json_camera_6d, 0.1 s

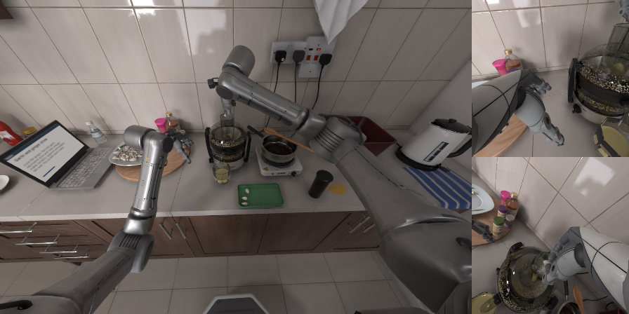R -36 -178 661, 0 74 67, -28 -64 71, 0, tips 18 39 123, 19 63 124, 7 47 74, -11 45 66. L -208 -26 710, 49 56 67, 20 67 -71, 101, tips 9 7 134, 25 -110 136, 6 -110 136, -11 -110 132. Base. Head -3 43. Camera 599, 0 -73 -68
{"right": {"position": [-0.036, -0.178, 0.661], "rotation": [-0.959, 0.193, -0.206, -0.283, -0.645, 0.710], "gripper": 0.000, "thumb": [0.018, 0.039, 0.123], "index": [0.019, 0.063, 0.124], "middle": [0.007, 0.047, 0.074], "ring": [-0.011, 0.045, 0.066]}, "left": {"position": [-0.208, -0.026, 0.710], "rotation": [0.848, -0.482, -0.220, 0.200, 0.675, -0.710], "gripper": 0.101, "thumb": [0.009, 0.007, 0.134], "index": [0.025, -0.110, 0.136], "middle": [0.006, -0.110, 0.136], "ring": [-0.011, -0.110, 0.132]}, "base": [0.000, 0.000, 0.000], "head": [-0.051, 0.749]}

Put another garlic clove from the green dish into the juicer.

{"right": {"position": [-0.036, -0.177, 0.664], "rotation": [-0.959, 0.193, -0.207, -0.283, -0.653, 0.703], "gripper": 0.001, "thumb": [0.018, 0.038, 0.123], "index": [0.019, 0.064, 0.124], "middle": [0.007, 0.047, 0.073], "ring": [-0.011, 0.045, 0.066]}, "left": {"position": [-0.207, -0.027, 0.709], "rotation": [0.848, -0.482, -0.220, 0.200, 0.675, -0.710], "gripper": 0.101, "thumb": [0.009, 0.008, 0.134], "index": [0.025, -0.110, 0.136], "middle": [0.006, -0.110, 0.136], "ring": [-0.011, -0.110, 0.132]}, "base": [0.000, 0.000, 0.000], "head": [-0.051, 0.749]}
